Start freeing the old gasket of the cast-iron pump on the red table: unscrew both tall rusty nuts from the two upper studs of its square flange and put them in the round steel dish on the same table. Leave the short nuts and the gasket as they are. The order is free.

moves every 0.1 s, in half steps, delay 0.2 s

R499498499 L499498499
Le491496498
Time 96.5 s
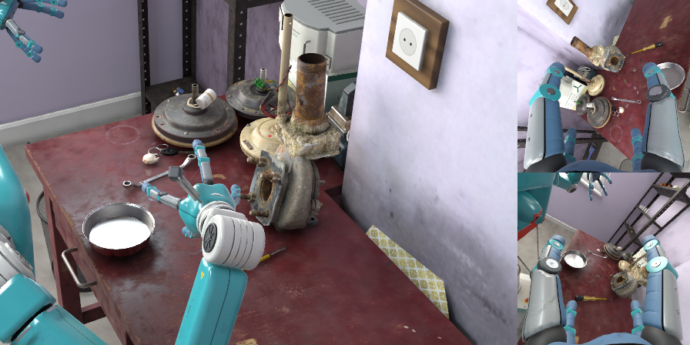C537 R483712517469529591595519526126t500427623i572500623m500572623r428500623e474757439 L403709636588546491489501401126t500573623i573500623m500427623r427500623e320739671

Le480490495
Le471484493
L500494500t500496500i496500500m500504500r504500500e471480493
L504484493502504504500t500488500i488500500m500512500r512500500e487460499
L510470482502510510500t500488500i488500500m500512500r512500500e500434506
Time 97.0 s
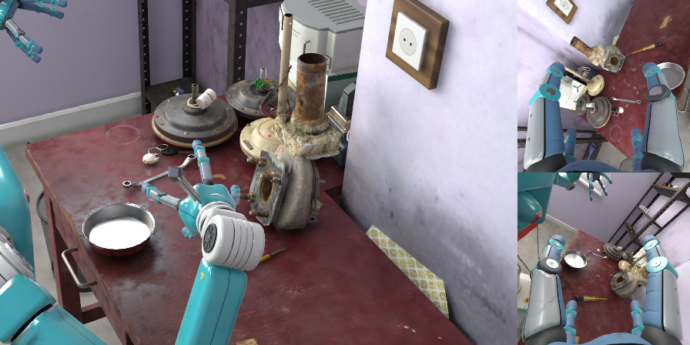C537 R483712517469529591595519526126t500427623i572500623m500572623r428500623e474757439 L404709636588547490489501401126t500570623i570500623m500430623r430500623e314735669

R500498500e499500499 L523446472501514514500t500490500i489500500m500511500r511500500e503392503
L535428464496514513500t500494500i489500500m500511500r511500500e499358489
L556430464487510502500t500495500i489500500m500511500r511500500
L574446472478504488500t500495500i489500500m500511500r511500500
L576474485473502479500t500494500i489500500m500511500r511500500
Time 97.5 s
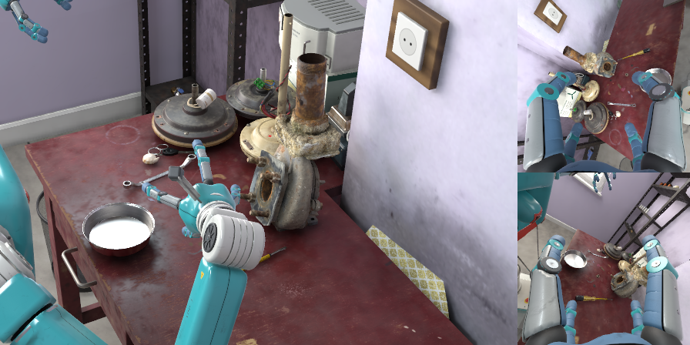C537 R483712517469529591595519526126t500427623i572500623m500572623r428500623e474757439 L412695628582553480479496402096t500556624i553500624m500447624r447500624e314705667

L569500492472506475500t500493500i489500500m500511500r511500500
L555522496473510473500t500492500i488500500m500512500r512500500
L542534498473510473500t500491500i488500500m500512500r512500500
L531542498473512473500t500491500i488500500m500512500r512500500
L521544500473510473500t500489500i494500500m500506500r506500500
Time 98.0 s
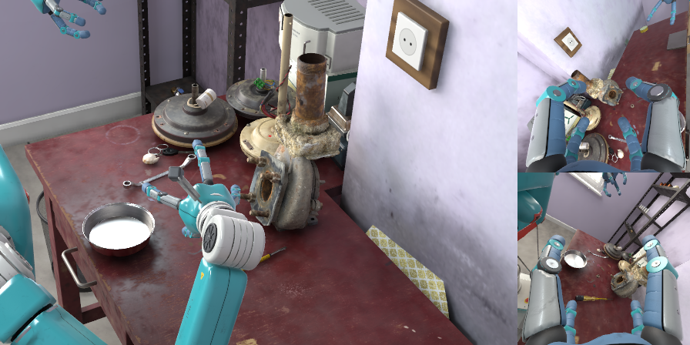C537 R483712518469529591595519526126t500427623i572500623m500572623r428500623e474757439 L429696626589527464470476408069t500545624i537500624m500463624r463500624e313695664

L514548505472506475500t500488500i494500500m500506500r506500500
L512552508472504477500t500488500
L513558512471498479500t500488496i481500493m500519493r519500493
L519562515471492479500t500496500i498500500m500502500r502500500
L532570518472484483500
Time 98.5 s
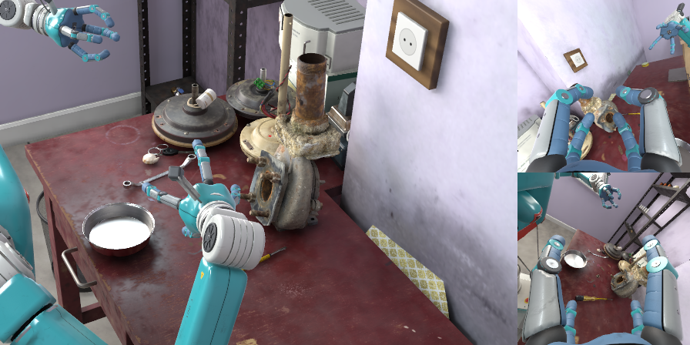C537 R483712518469529591595519526126t500427623i572500623m500572623r428500623e474757439 L435712628591492458459459419033t500526622i521500621m500479621r479500621e317720671

L546578517475480489500t500501501
L558580507483480495500
L568580494489482503500
L573576482496486510500i501500500m500499500r499500500
L575574471501490514500
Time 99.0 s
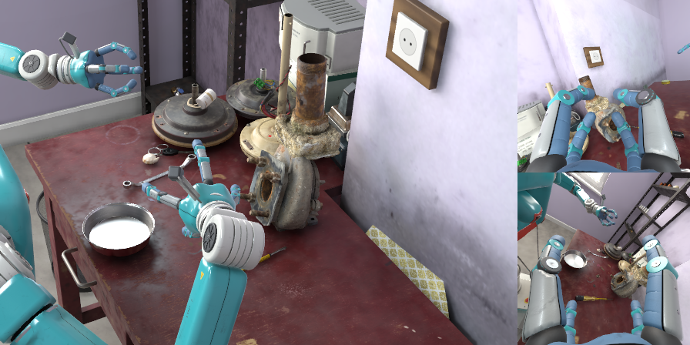C537 R483712518469529591595519526126t500427623i572500623m500572623r428500623e474757439 L448731630595480476468448421040t500527623i526500624m500474624r474500624e332740674

L573568461505492515500
L573564455508494518500
L574558451512496519500
L577556448517496520500
L577550448521492522500
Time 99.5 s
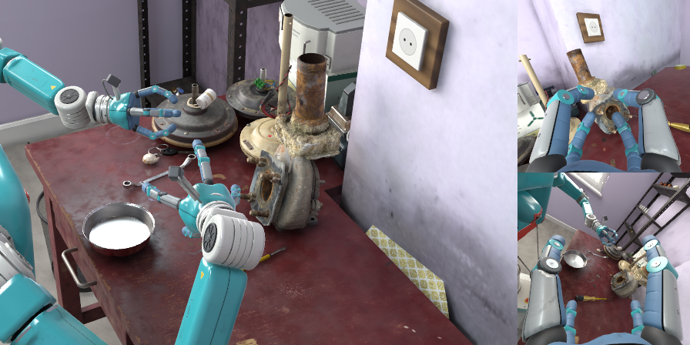C537 R483712518469529591595519526126t500427623i572500623m500572623r428500623e474757439 L471752618598497482483450415040t500527623i527500623m500473623r473500623e360744672

L578546449524490521500
L575540452525486520500
L570534458525482520500e609462445
L562522464522476520500e607440438
L552514472519472517500e597438431
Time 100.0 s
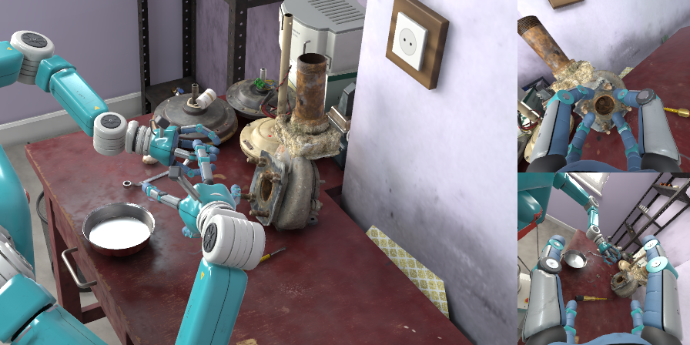C537 R483712518469529591595519526126t500427623i572500623m500572623r428500623e474757439 L492765605598519497503470405040t500527623i527500623m500473623r473500623e390737661

L536510478515472513500e577450432
L525504482511472512500
L515502486508476510500
L505500491505484507500
L500498497502492504500
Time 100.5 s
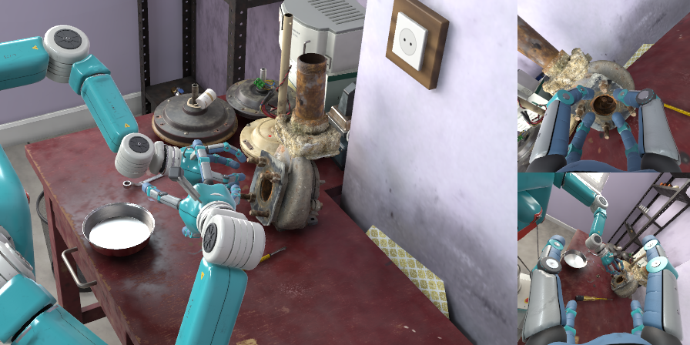C537 R483712517469529591595519526126t500427623i572500623m500572623r428500623e474757439 L501768601593529523529483406040t500527623i527500623m500473623r473500623e410726644

L499496499
hold
hold
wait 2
L497496497
L497494497
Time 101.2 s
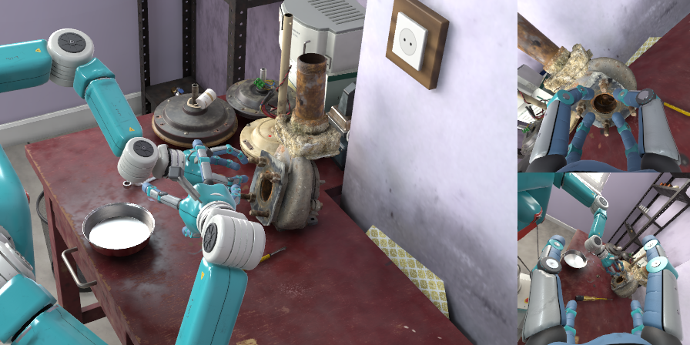C537 R483712518469529591595519526126t500427623i572500623m500572623r428500623e474757439 L501768601592530525531484406040t500527623i527500623m500473623r473500623e411726642

hold
hold
hold
L510502504t500499500i496500499m500504499r504500499
L523506507t500495499i490500497m500510497r510500497
L533510508t500499500i496500499m500504499r504500499e510498482
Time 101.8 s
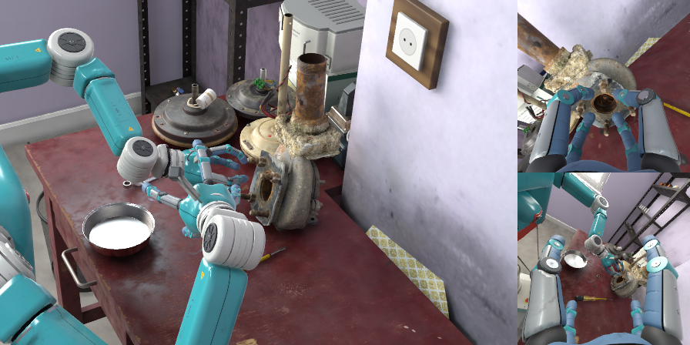C537 R483712518469529591595519526126t500427623i572500623m500572623r428500623e474757439 L501768601592530525531484406039t500526623i526500623m500474623r474500623e411726642

L539512511499500501500t500495498i492500497m500508497r508500497e514488478
L542512511t500501500i504500501m500496501r496500501e516496477
L542514511t500501501
L539508511
L530506508t500498501i498500501m500502501r502500501
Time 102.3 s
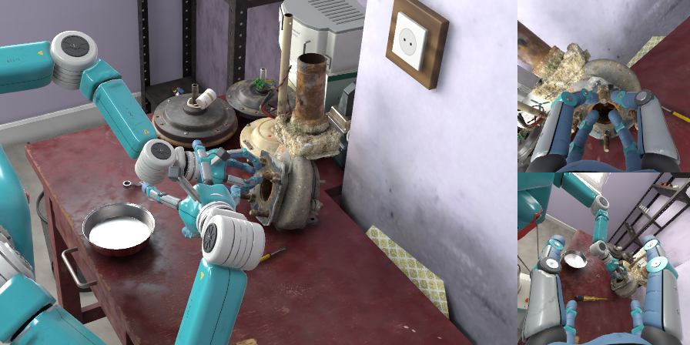C537 R483712517469529591595519526126t500427623i572500623m500572623r428500623e474757439 L511772604592531525531483406030t500523622i521500622m500479622r479500622e415726636

L522506506t500496501
L514504505t500495500i496500500m500504500r504500500
Lt500494500i495500500m500505500r505500500
Lt500494500i495500500m500505500r505500500
Lt500495500i495500500m500505500r505500500
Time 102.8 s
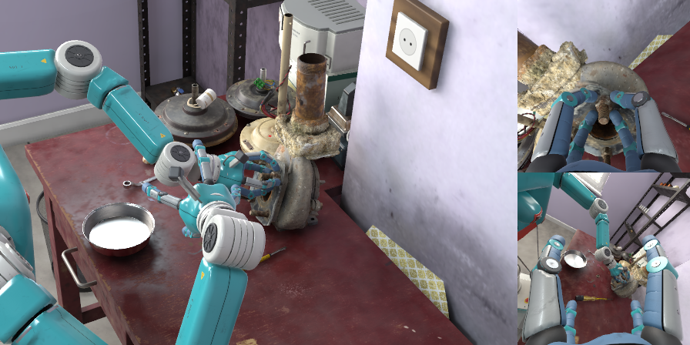C537 R483712518469529591595519526126t500427623i572500623m500572623r428500623e474757439 L518774606592531525531483406027t500520623i520500623m500480623r480500623e416728633

Lt500499500i497500500m500505500r505500500
Lt500500499i500500499m500500499r505500500
Li500500499m500500499r505500500
Lt500495498i495500498m500505498r503500498
L499496501t500491497i489500496m500511496r507500496
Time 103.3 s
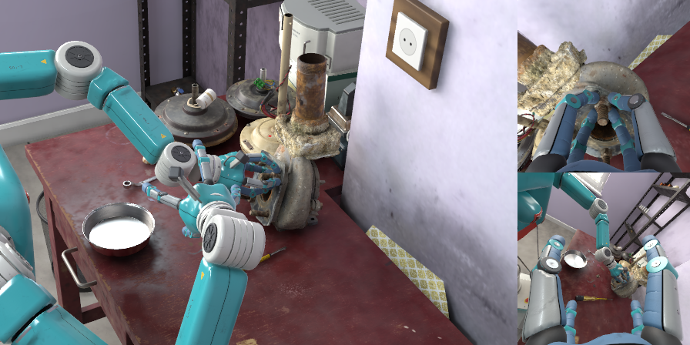C537 R483712518469529591595519526126t500427623i572500623m500572623r428500623e474757439 L518774606592531525531483406022t500518624i518500623m500483623r486500624e416728633

Lt500489496i485500494m500514494r511500493
L499496501
Li487500494
Lt500490495i486500493m500513494r511500494
L499496501477492493500t500488494i484500492m500515493r514500493
L499498501437480483500i482500491m500517492r515500492
L499496501409470475500t500487494
L499496501398466473500
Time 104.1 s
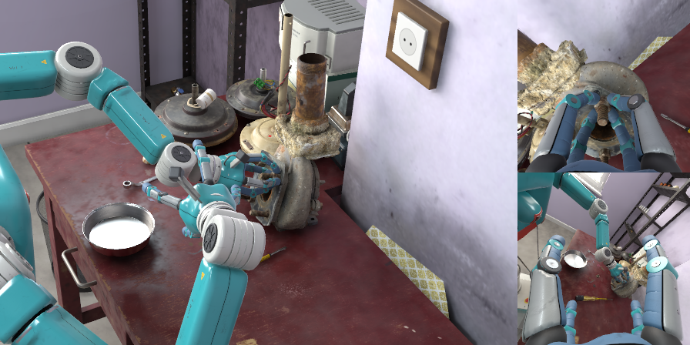C537 R483712517469529591595519526126t500427623i572500623m500572623r428500623e474757439 L518774605592531524534470411017t500516624i517500623m500485623r488500622e415732634

L499498501398466473500m501516492
L497498503397464471500
L497498503397464471500
L499500504398464473500
L497500506398466473500
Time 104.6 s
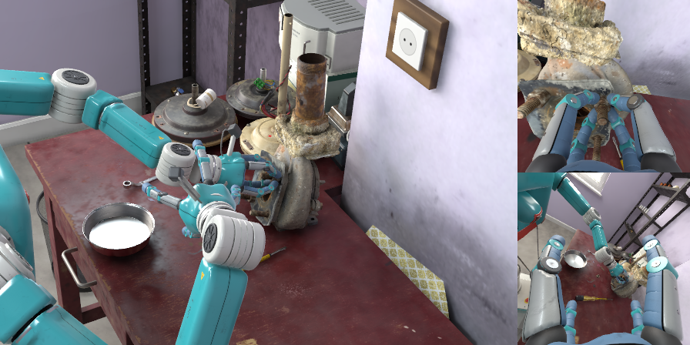C537 R483712517469529591595519526126t500427623i572500623m500572623r428500623e474757439 L519773605592531524533406497017t500515624i517500623m500485623r488500622e410750633

L496502504397466471500t500488493m501516491
L496504504398464473500m501516491
L496504504400464474500m502516491
L496504504398464473500m502516491
L496506504398466473500m502516492
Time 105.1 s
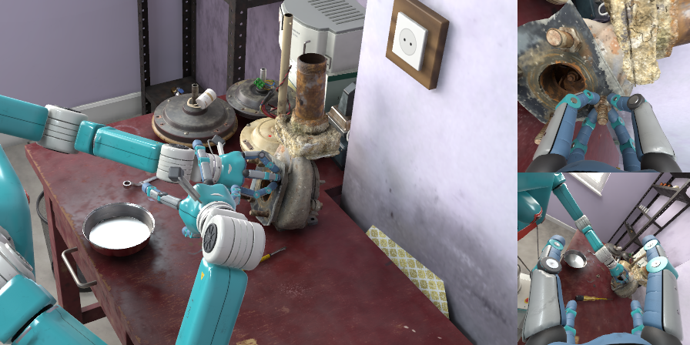C537 R483712517469529591595519526126t500427623i572500623m500572623r428500623e474757439 L519773605592531524502435576017t500516623i517500623m500485623r488500622e406766624

L496508502398466473500m502516492
L496508502397464474500m502516491r514500492
L496508502397466474500m502516491
L496510502397466474500m502516491e489522444
L494510500397464474500m502516491e491510471
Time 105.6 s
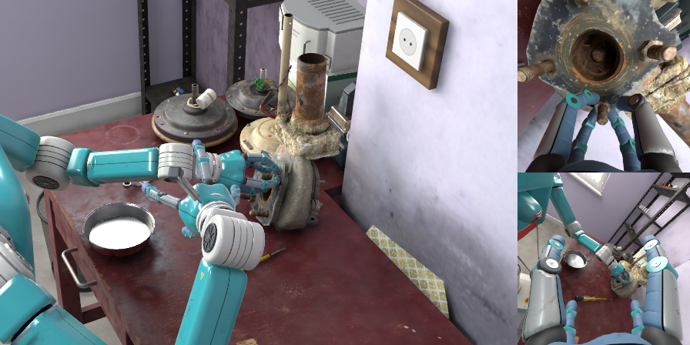C537 R483712517469529591595519526126t500427623i572500623m500572623r428500623e474757439 L519772606592531524465537586017t500515623i517500623m500485623r488500622e402776608

L496508499397464474500m502517491e495504493
L496508499398466473500i482500490m502517491e496504496
L496508499398466473500m503517491e497504500
L496508499397466474500m503517491e497504497
L497508497398466476500t501489495m503517491r513500493e499504499
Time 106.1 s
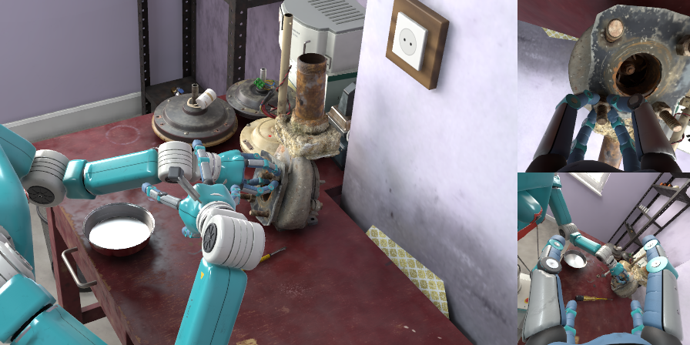C537 R483712517469529591595519526126t500427623i572500623m500572623r428500623e474757439 L518772606592530525468595504017t500515623i517500623m500485623r488500622e401777605

L497506497420472479500t501489495i481500490m503517491e499502501
L499506499463486491500t501490495m503517491
L499504499490498499500t501490495m503517491
Lt501490495m503517491
L499504499499500501500t501490495m503517491
